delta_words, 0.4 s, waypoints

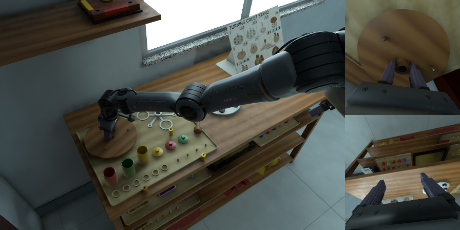R 631 779 767, -23 91 35, -84 0 -54, 94. L -274 878 708, -17 98 4, -26 -1 -97, 38. Base. Camera 923, 0 73 68, 100 0 0

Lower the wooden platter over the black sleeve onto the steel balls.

R right 0 L up 7 away 1 tipaway 0 close 11 B500500500
